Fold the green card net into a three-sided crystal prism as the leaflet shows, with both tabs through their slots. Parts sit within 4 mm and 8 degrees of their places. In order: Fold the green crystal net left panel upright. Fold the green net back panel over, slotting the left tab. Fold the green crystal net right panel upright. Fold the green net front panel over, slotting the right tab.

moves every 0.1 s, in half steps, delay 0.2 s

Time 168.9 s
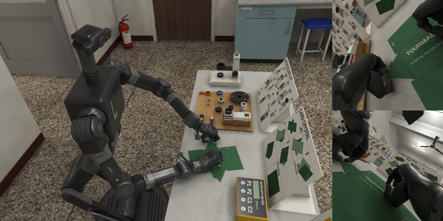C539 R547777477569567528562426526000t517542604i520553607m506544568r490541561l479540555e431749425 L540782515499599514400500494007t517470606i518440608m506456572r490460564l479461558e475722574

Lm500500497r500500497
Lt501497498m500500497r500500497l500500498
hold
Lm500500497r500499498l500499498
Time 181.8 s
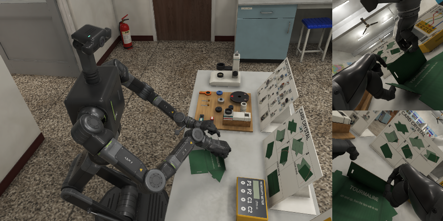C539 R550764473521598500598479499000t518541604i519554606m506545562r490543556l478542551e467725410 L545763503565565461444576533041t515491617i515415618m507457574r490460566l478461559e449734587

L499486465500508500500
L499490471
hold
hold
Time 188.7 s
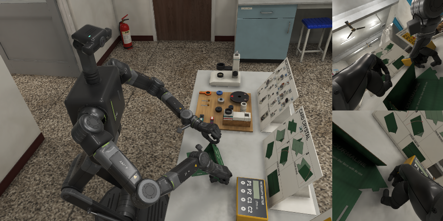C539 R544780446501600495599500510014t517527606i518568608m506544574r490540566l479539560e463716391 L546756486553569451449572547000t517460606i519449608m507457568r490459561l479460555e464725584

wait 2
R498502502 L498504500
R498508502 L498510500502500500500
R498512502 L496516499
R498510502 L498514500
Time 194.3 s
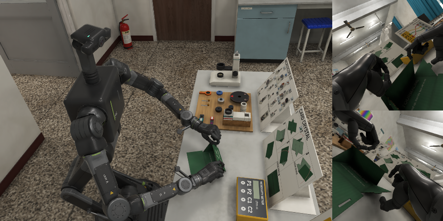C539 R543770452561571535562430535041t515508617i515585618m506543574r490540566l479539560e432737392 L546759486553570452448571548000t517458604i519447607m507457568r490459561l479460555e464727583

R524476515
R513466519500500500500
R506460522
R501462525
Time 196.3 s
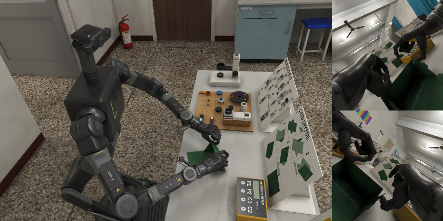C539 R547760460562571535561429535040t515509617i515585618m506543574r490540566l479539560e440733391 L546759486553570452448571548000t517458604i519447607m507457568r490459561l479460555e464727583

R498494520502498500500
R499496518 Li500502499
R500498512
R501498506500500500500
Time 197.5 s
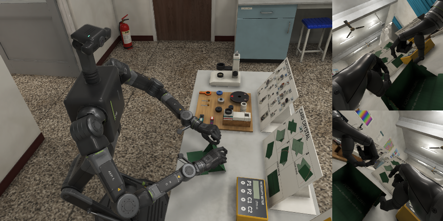C539 R547759463561571536561429535041t515508617i515585618m506543574r490540566l479539560e441733392 L546759486553570452448571547000t517458604i519447607m507457568r490459561l479460555e464727583

R501500506
L498506500
L498504500
R500498500
hold
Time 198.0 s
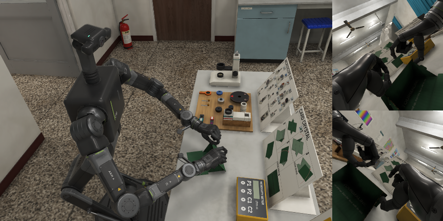C539 R547759464561571535561429535041t515508617i515585618m506543574r490540566l479539560e441733392 L546759486553570452448571548000t517458604i519447607m507457568r490459561l479460555e464726583

hold
Li501501500
hold
L496502499
L496498499
Li500502499
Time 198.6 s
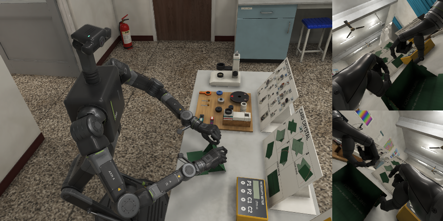C539 R547759464561571536561429535041t515508617i515585618m506543574r490540566l479539560e441733392 L546759486553570452448571547000t517458604i520447608m507457568r490459561l479460555e464727583

hold
Lt501500500i500502499
Lt500501501l500500499
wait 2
L498498500
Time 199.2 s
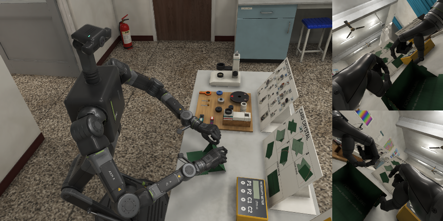C539 R547759464561571535561429535041t515508617i515585618m506543574r490540566l479539560e441733392 L546758486553570452448571547000t517460605i520448607m507457568r490459561l478460555e463727583

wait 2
R489496496500506500500 L498506500
R479492494500512500500 L498510500
R472490499500520500500e463524513 L498512500t501500500
R474488507498524500500
R485492515500528500500
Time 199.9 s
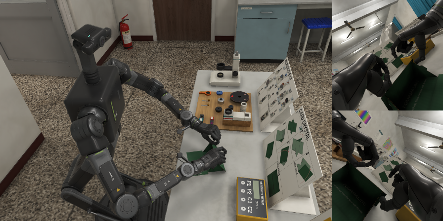C539 R545758463563571532563429532041t515508617i515585618m506543574r490540566l479539560e436736393 L545759486553570452448571547000t517458604i520447607m507457568r490459561l478460555e463727583

R498496522500528500500
R508504522500524500500
R515506519498520500500 Lt500502501
R518510510500514500500
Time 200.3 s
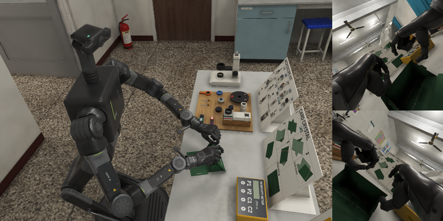C539 R542757466567571521568429520041t515508617i515585618m506543574r490540566l479539560e432743403 L545759486553570452448571548000t517458604i520447607m507457568r490459561l478460555e463727583

R522508502500510500500 Lt500503501
R516506499
hold
R502500498
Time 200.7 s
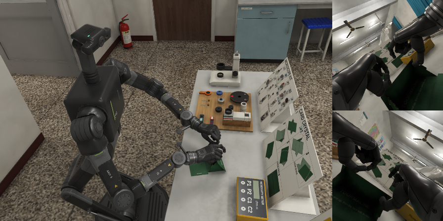C539 R546759467569571514569430515041t515508617i515585618m506543574r490540566l479539560e432745411 L545759486553570452448571547000t517458604i520447607m507457568r490459561l478460555e463727583

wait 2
Li500502500
hold
R503500496
R505500493
R506500491 Li500501499
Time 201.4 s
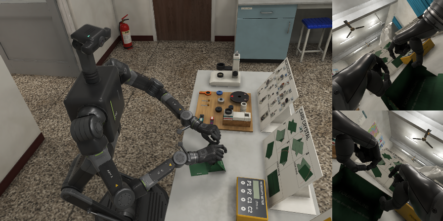C539 R546759467569571514569429515041t515508617i515585618m506543574r490540566l479539560e432745411 L545759486553570452448571548000t517458604i520447608m507457568r490459561l478460555e463727583

R503500493
hold
hold
hold
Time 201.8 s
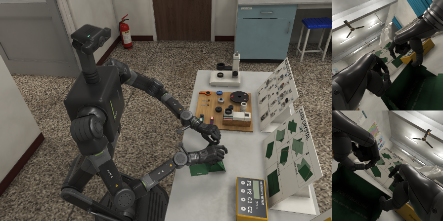C539 R547759466569571514569429514041t516508617i515585618m506543574r490540566l479539560e432745410 L545759486553570452448571547000t517457604i520446607m507457568r490459561l478460555e463727583

hold
hold
hold
R503500496t499500500
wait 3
R486500508500498500500
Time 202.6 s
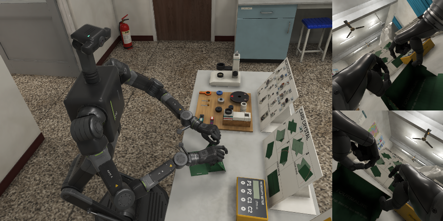C539 R547759465569571514569429514041t516508617i515585618m506543574r490540566l479539560e432745410 L545759486553570452448571547000t517457604i520446607m507457568r490459561l478460555e463727583

R466500516500496502500t498500500
R441510519499492506500t499500500
R422520515498488512500e464492456 Lt500504501
R406530514497486514500t501500500e455490448
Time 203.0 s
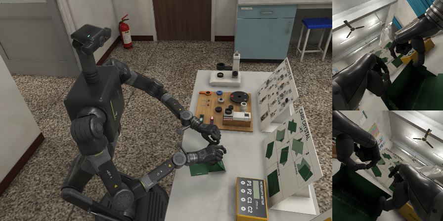C539 R543759467568571515570430516041t514509617i515585618m506543574r490540566l479539560e429745408 L545759486553570452448571547000t517457604i520446607m507457568r490459561l478460555e463727583

R399534515495486515500
R398536519495490515500
R406534520495492513500
R438536514498494510500
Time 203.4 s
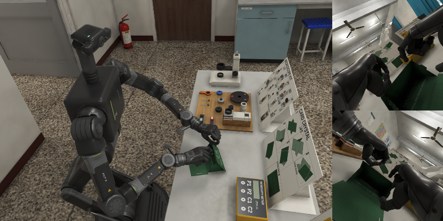C539 R524765470560578519574437524041t515509617i515585618m506543574r490540566l479539560e419744400 L545759486553570452448571548000t517458603i520446607m507457568r490459561l478460555e464727583

R470536508498494508500
R493526503
R500512500
hold
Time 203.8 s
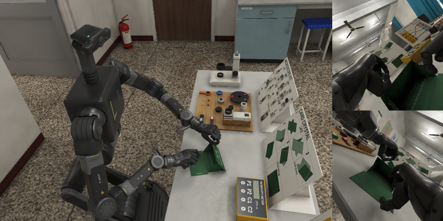C539 R512773473554582519577442528041t515509617i515585618m506543574r490540566l479539560e414744399 L545759486553570452448571547000t517458603i520446607m507457568r490459561l478460555e463727583

hold
Lt500503501
hold
R502498500
hold
R502498500
Li500502500
hold
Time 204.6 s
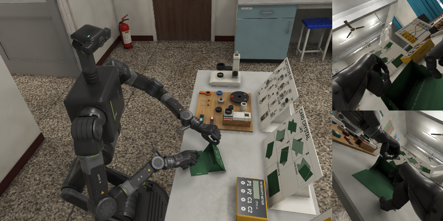C539 R512773473554582519577443528041t515509617i515585618m506543574r490540566l479539560e414744399 L545759486553570452448571548000t517458603i519447608m507457568r490459561l478460555e463727583

R502500500 Li500502499
hold
R504504499
R506508499
R510506500500502500500
R512500500
R508496500
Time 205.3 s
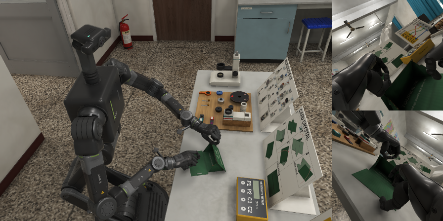C539 R513774473554582519577443528041t515509617i515585618m506543574r490540566l479539560e414744400 L545759486553570452448571548000t517458603i519446607m507457568r490459561l478460555e464727583

R504492499
R498494500 Lt501503502
R494498501
R494504501
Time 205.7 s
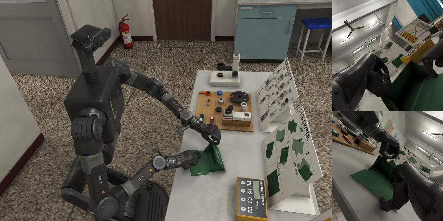C539 R514773472554582519577442527041t515508617i515585618m506543574r490540566l479539560e415744400 L545759486553570452448571548000t517458603i519446607m507457568r490459561l478460555e463727583

R498508500
R506506499
R510502500
R510494502
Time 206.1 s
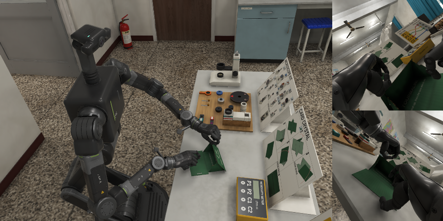C539 R513774472554582519577443527041t515508617i515585618m506543574r490540566l479539560e414744400 L545759486553570452448571548000t517457604i519446607m507457568r490459561l478460555e463727583

R506490503
R504482501e514494489
R506474501
R512464500
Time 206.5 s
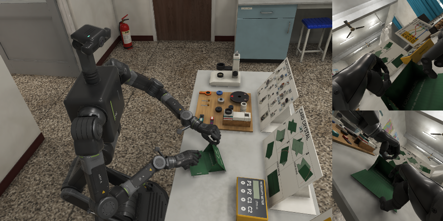C539 R514772473554582519577443527041t515508617i515585618m506543574r490540566l479539560e416744399 L545759486553570452448571548000t517457604i519446607m507457568r490459561l478460555e463727583

R516458501
R524454503
R532450502500498498500 L498508498
R540450502503494494500t500502500
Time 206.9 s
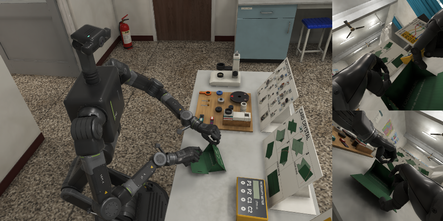C539 R517765473554582519577443527042t515507617i515585618m506543574r490540566l479539560e421742397 L545759486553570452448571548000t517457604i519446607m507457568r490459561l478460555e463727583

R547454501504490491500
R551464500505486487500
R554474496505486485500
R556486493507486485500
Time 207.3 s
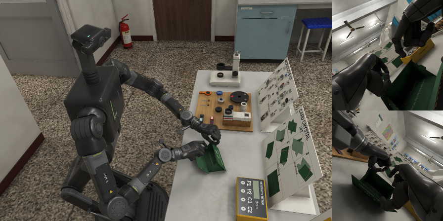C539 R525755474557579524572438530040t516509617i515585618m506543574r490540566l479539560e429739395 L545759486553570452448571548000t517457604i519446607m507457568r490459561l478460555e463727583

R555498490507486487500t499500500
R551506490506488489500
R545510490504490491500t499500500
R529508496503494494500
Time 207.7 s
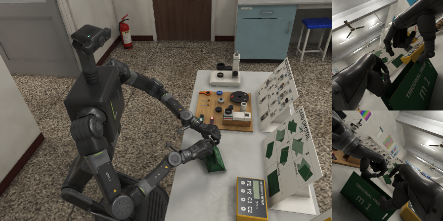C539 R535754473561572532564431534040t515509617i515585618m506543574r490540566l479539560e435737394 L546759486553570452448571548000t517457604i519446607m507457568r490459561l478460555e464727583

Rt499499500
hold
R500500500
hold
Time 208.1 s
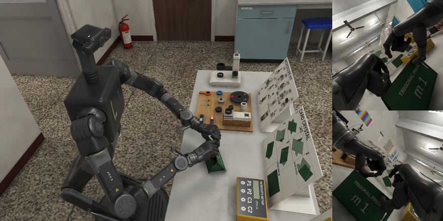C539 R539755472562570535561429535041t515508617i515585618m506543574r490540566l479539560e436737395 L546759486553570452448571548000t517457604i519446607m507457568r490459561l478460555e464727583

Lt501504501
hold
R500502500
Li501501500
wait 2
R508502502500498500500
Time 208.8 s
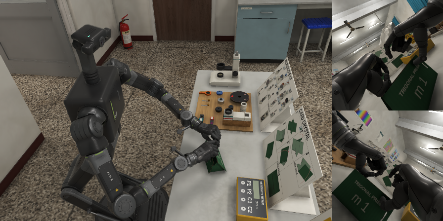C539 R539755472562570535561429535041t515508617i515585618m506543574r490540566l479539560e436737395 L546759486553570452448571548000t517458603i520446607m507457568r490459561l478460555e464727583

R514504503t501500500
R516506503
R514506501 Li500502500
R514506501
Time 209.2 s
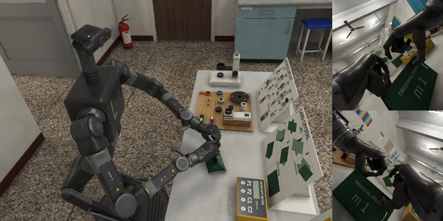C539 R541756473561570536561429535041t515508617i515585618m506543574r490540566l479539560e438737396 L546759486553570452448571548000t517458603i520446608m507457568r490459561l478460555e464727583

R514506501 Li500502499
R512506500 Lt501503502
R510506500
Rt499500500
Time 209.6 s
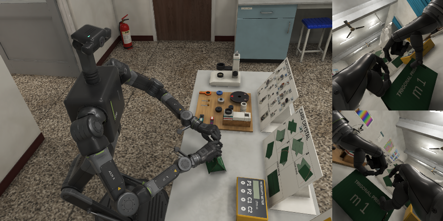C539 R543758473561570536561429535041t516508617i515585618m506543574r490540566l479539560e439737397 L546759486553570452448571548000t517458603i520447608m507457568r490459561l478460555e464727583

R504504501t499500500
hold
Rt499500500
hold
R494498497500500500500 L496496499t500505502i500500499l500500501
R479488494 L494476501t500512503i499491501m500500502r500500502l500500502
